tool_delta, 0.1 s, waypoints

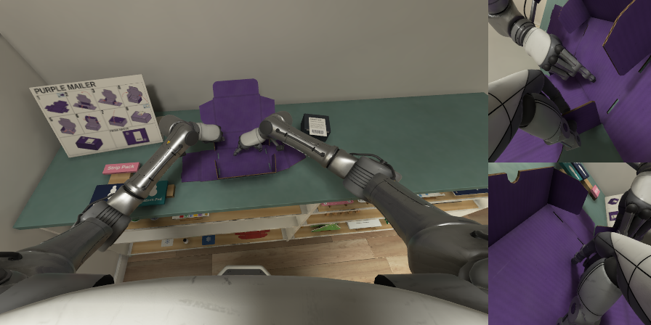R 16 689 533, -5 98 21, -99 -3 -13, 72, tips 9 -11 132, 17 109 135, 7 47 80, -11 43 72. L -129 634 560, -1 85 53, -100 4 -9, 0, tips 18 -42 122, 20 -56 123, 7 -49 67, -11 -46 60. Base. Head 0 55. Camera 703, 0 82 57, 100 0 0

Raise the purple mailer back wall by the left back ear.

R502498510501501500484t501505501i502490503m500499500 L519497500500493501500t502480491i504518489m500499502r500501500 B500500500 E503499
